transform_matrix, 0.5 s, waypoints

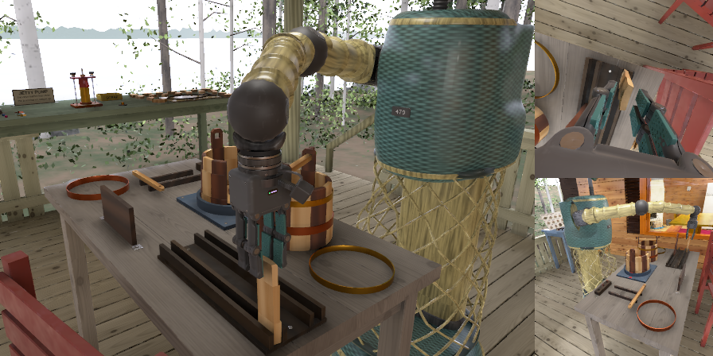R 936 232 938, -3 1 -100, 100 -3 -3, 34. Base. Camera 1326 687 1271, -63 -71 -32, -75 66 1
matrix: 0.032 0.999 -0.029 0.936 0.999 -0.032 0.005 0.232 0.004 -0.029 -1.000 0.938; gripper: 0.034
base: 0.000 0.000 0.000

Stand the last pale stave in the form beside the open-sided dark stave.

matrix: 0.032 0.999 -0.028 0.935 0.999 -0.032 0.006 0.233 0.005 -0.028 -1.000 0.934
